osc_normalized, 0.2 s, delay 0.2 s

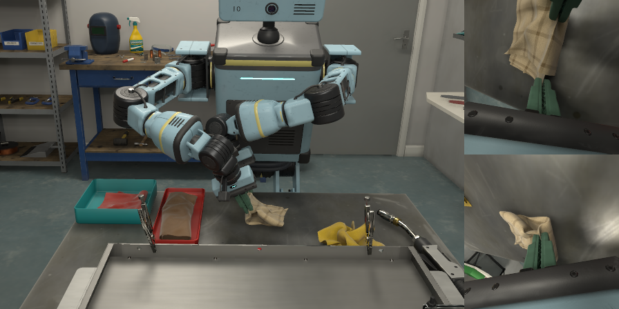R 460 -55 48, -26 40 -88, 1 -91 -42, 2. L 350 -55 50, 21 41 -89, 0 -91 -42, 3. Base. Camera 1623 -62 659, -93 -3 -36, -4 100 1

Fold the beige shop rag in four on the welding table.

[0.003, -0.029, -0.018, 0.010, -0.001, 0.001, 1.00, -0.002, -0.027, -0.019, 0.020, -0.001, 0.005, 0.90, 0.000, 0.000, 0.000]
